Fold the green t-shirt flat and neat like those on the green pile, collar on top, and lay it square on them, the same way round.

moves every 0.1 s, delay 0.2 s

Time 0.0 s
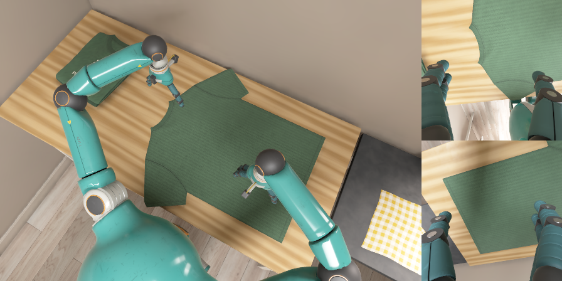C567 R538728306499600500423499564126t500425646i512574647m488574647e575682242 L462724392500600500576500435126t500575645i512426647m488426647e396688364

hold
L497498504501500501500
L492496510502500502500
L488494515503500503500
L485493519503500504500
L483492522504500505500
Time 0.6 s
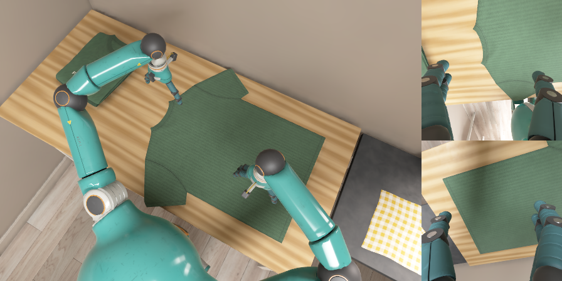C567 R538728306499600500423499564126t500425646i512574647m488574647e575682242 L459722395497600503576504435126t500575645i512426647m488426647e396688363

L481491524504500506500
L479490526505500506500
L479490527506500506500
L478490528506500507500
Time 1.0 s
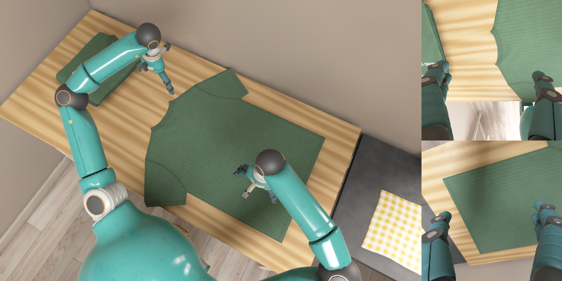C567 R538728306499600500423499564126t500425646i512574647m488574647e575682242 L450719406490599509576514436126t500575645i512426647m488426647e397688364

L476489530506500507500e507494500
L476489531506500507500e507494499
L476488530506500507500e508495500
L476489530506500507500
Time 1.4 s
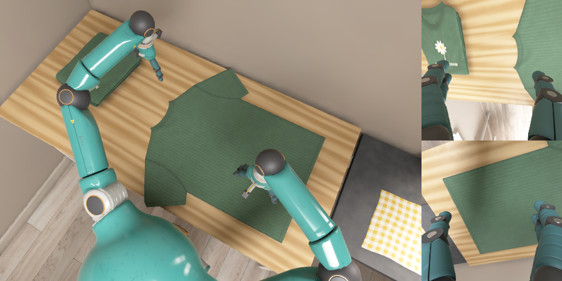C567 R538728306499600500423499564126t500425646i512574647m488574647e575682242 L440714419480597517574526438126t500575645i512426647m488426647e400686364

L477490529506500507500
L478490528506500507500
L479490526505500506500
L481491524505500506500
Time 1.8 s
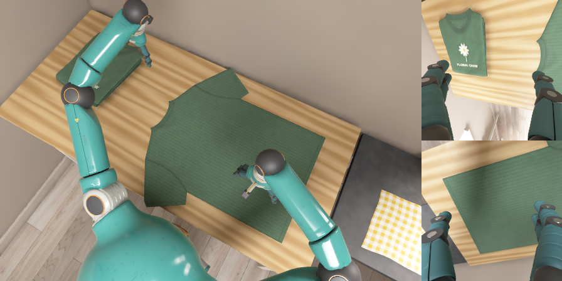C567 R538728306499600500423499564126t500425646i512574647m488574647e575682242 L430709432471592525571538440126t500575645i512426647m488426647e404685364

L483492522505500506500
L485493520504500505500
L487494517504500504500
L492496511
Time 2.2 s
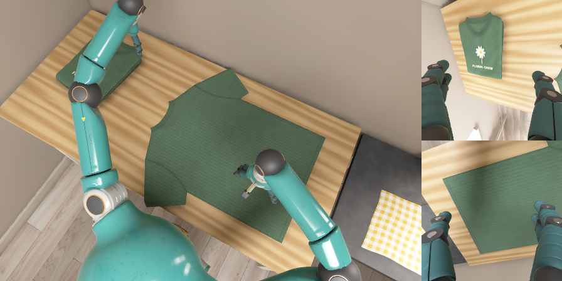C567 R538728306499600500423499564126t500425646i512574647m488574647e575682242 L422705442464588530567547443126t500575645i512426647m488426647e410684365

L496498505
hold
hold
hold
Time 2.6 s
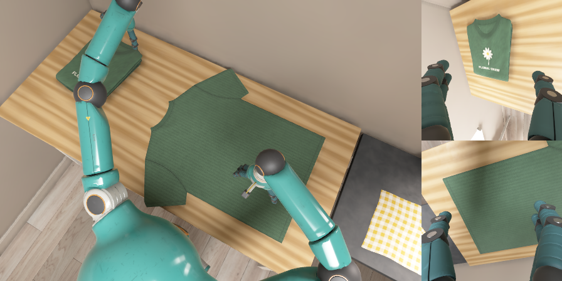C567 R538728306499600500423499564126t500425646i512574647m488574647e575682242 L420704445462587532566550444126t500575645i512426647m488426647e412684365

R500497500e502504503 L500497500
R499490500e506508507 L499489499501500500500e501492499
R499482499501500499500e506507510 L499480498e502486499
R499475499e504502510 L499473498e506481498
R499475499e501495508 L499474499e507479498
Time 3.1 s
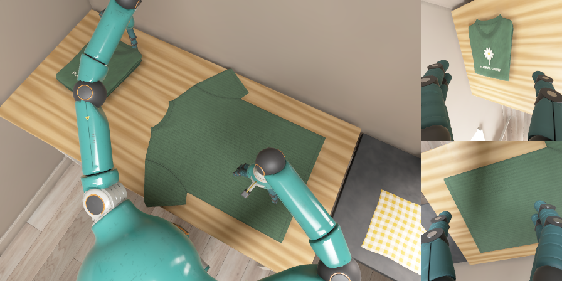C567 R537723306500600501423499564126t500425646i512574647m488574647e577685245 L420699445462586533566550444126t500575645i512426647m488426647e412681365

R500475500500500500500e499490505 L500475500501500499500e507477497
R500478500e498489503 L499478500e505479497
R499481499e498489502 L499480499e506481497
R499482500e497488501 L500481499e508481496
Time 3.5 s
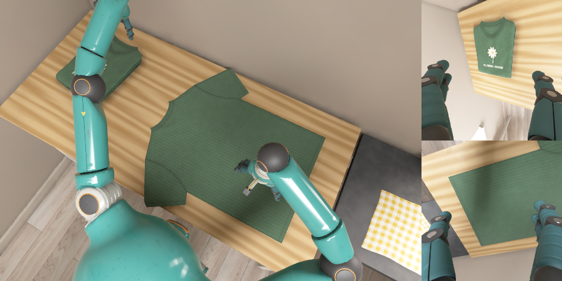C567 R537712305500600501423499564126t500425646i512574647m488574647e576681247 L419688444463587534567550445126t500575645i512426647m488426647e415672363

R500482500e496489501 L500482500e513481495
R500485500e496491501 L500484501e516484495
R501486501e495493501 L501485501e527485494
R501490501e495496501 L500487499e525485492
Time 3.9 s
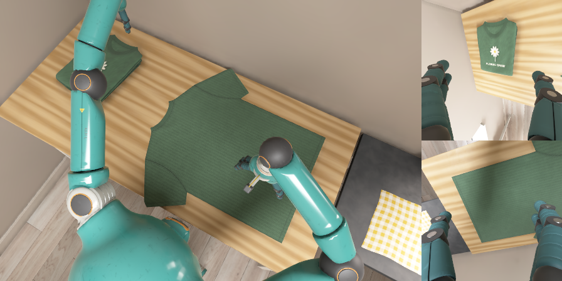C567 R537704305500600501423499564126t500425646i512574647m488574647e575676248 L419680444463587534567550445126t500575645i512426647m488426647e421664361

R502500502499500501500e497504502 L500492498e513490494
R501504502e498506502
hold
R500499500500500500500
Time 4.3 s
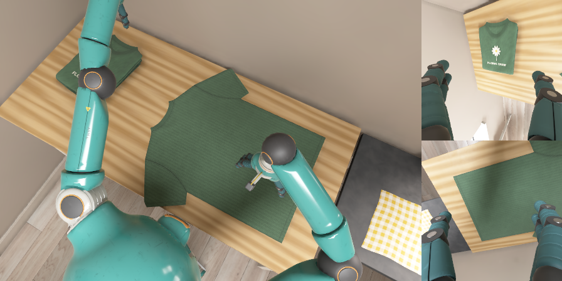C567 R538703306499600500423499564126t500425646i512574647m488574647e573677248 L419677444463587533567550445126t500575645i512426647m488426647e427660359

hold
hold
B496501508
B488502525
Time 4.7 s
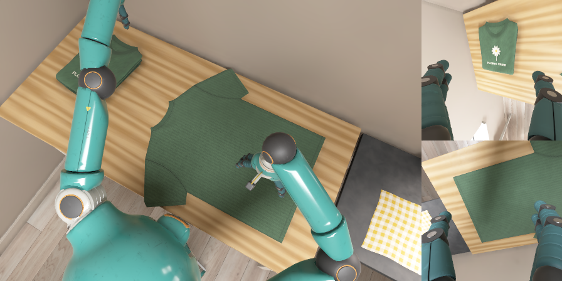C567 R538703306499600500423499564126t500425646i512574647m488574647e573677248 L419677444463587533567550445126t500575645i512426647m488426647e427660359

B480503542
B475504552
B475504551
B480503541
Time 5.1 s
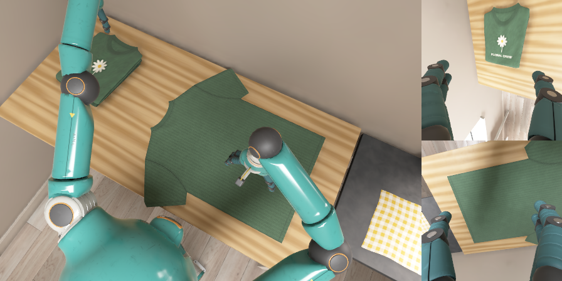C567 R524703310499600500417499555126t500425646i512574647m488574647e566677257 L392677434459587529572550452126t500575645i512426647m488426647e409659351

B490501522
R503501502
hold
hold
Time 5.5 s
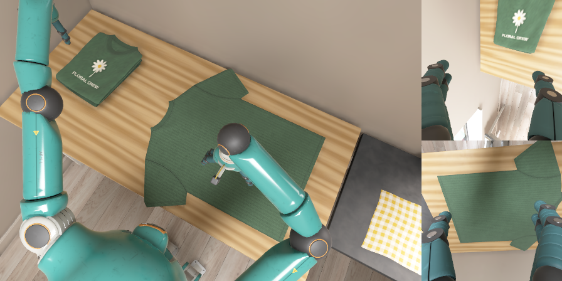C567 R514703312499600500413499549126t500425646i512574647m488574647e560677262 L372677425458587526576550458126t500575645i512426647m488426647e396659343

L498499499
hold
hold
hold
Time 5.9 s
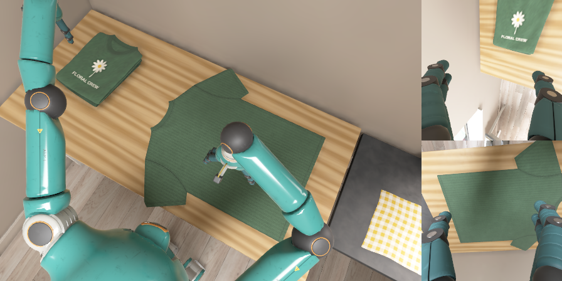C567 R515703312499600500413499549126t500425646i512574647m488574647e561677262 L373677426458587526576550458126t500575645i512426647m488426647e397659344

hold
hold
R500500499t500501500i500499500m500499500 L500500499t500499500i500501500m500501500
R501502499t500503501i500498501m500498501 L502503498t500497501i500502501m500502501e475497497
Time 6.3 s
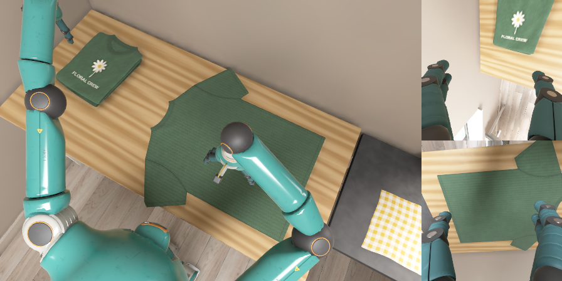C567 R515703312499600500413499549126t500425646i512574647m488574647e561677262 L373677426457587526576550458126t500575645i512426647m488426647e397660344

R503504498t500506503i500495502m500495502 L505506494499500499500t500493503i500505502m500505502
R503505497t500500499i500500499m500500499e504498494 L504508490t500500499i500501500m500501500
R504506496t500500499i500500499m500500499e505495491 L507510488499500498500t500499500
R507508495t500504501i500498501m500498501e507494487 L510512485499500498500t500497501i500503501m500503501
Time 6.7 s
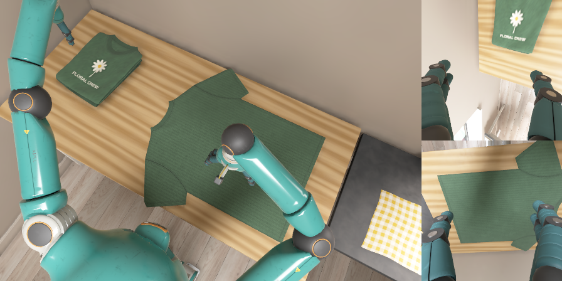C567 R516704311499600500413499549124t500429647i512570648m488570648e562677261 L375679423458587525576549458125t500571647i512429648m488429648e384658342

R508511494t500501500i500499500m500499500e508493485 L513515481499500497500t500500499i500499500m500499500
R509512493t500506502i500495502m500495502e508493484 L514517479499500497500t500494501i500505501m500505501
R509513493t500500499i500499499m500499499e508495484 L515518477498500497500t500500499i500501499m500501499
R509513492t500503500i500499500m500499500e507493483 L516518476498500497500t500499499i500502499m500502499
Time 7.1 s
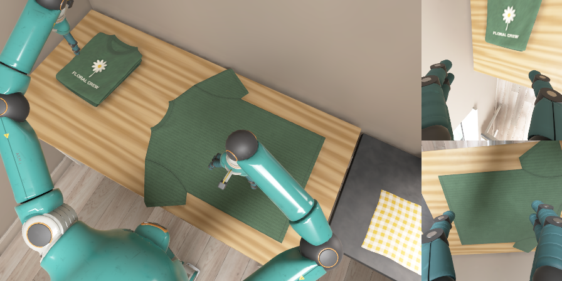C567 R519709309499600500413499549121t500431647i512569648m488569648e565674255 L380685416461589524578546457123t500569646i512430648m488430648e371660339

R511515491t500510502i500493502m500493502e508498484 L517522475497500497500t500499499i500501499m500501499
R511515491t500502499i500498499m500498499e508503486 L517523474497500496500
R511516491t500500498e508506487 L518523472497500496500t500492502i500506501m500506501
R512517491t500498498i500501498m500501498 L519523471498500496500t500498500i500502500m500502500
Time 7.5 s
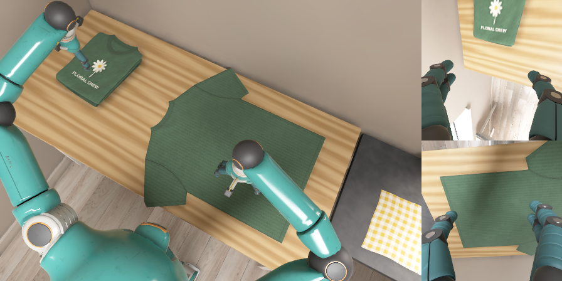C567 R523715305499600500413499549109t500438648i512564649m488564649e568674248 L387694405464591522580542456117t500567646i512433647m488433647e362662336

R513519490t500501499i500498499m500498499 L520525470497500496500t500497499i500503499m500503499
R513518490t500503500i500496500m500496500 L521525469497500496500i500502499m500502499
R513518490t500504500i500496500m500496500 L521526468497500496500t500498499i500503499m500503499
R513519489i500496500m500496500 L521527467497500496500t500498500i500504500m500504500
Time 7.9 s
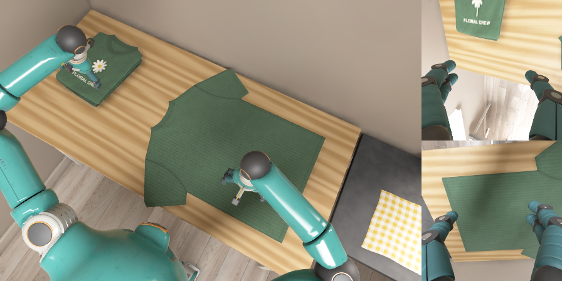C567 R529723301499600500413499549109t500437646i512563647m488563647e572677241 L395705391469593519582536455109t500563646i512437647m488437647e356665334

R513520489i500496500m500496500 L522527467497500495500t500497500i500505500m500505500
R514520489t500502500i500496500m500496500 L523527467497500495500t500497500i500505500m500505500e496500497
R514520489t500507500i500496500m500496500 L523527466497500496500t500496500i500505500m500505500e497500498
R514519489t500502500i500496500m500496500 L522527466497500496500i500505500m500505500
